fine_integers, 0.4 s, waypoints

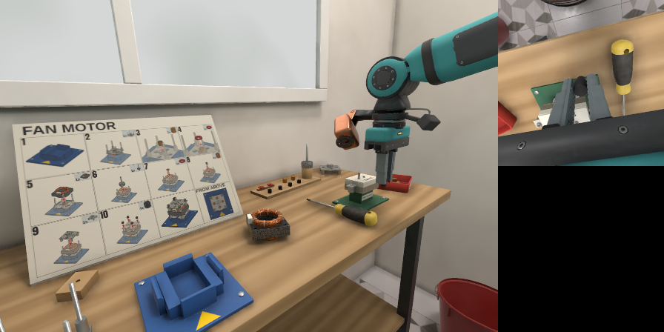R 424 82 97, 0 0 -100, -18 98 0, 17. Camera 72 581 262, 90 -38 -22, -40 -91 -5
42369,8187,9717,-2813,31271,7,1662

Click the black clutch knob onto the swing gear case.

49602,7138,12685,-2812,31326,-21,0
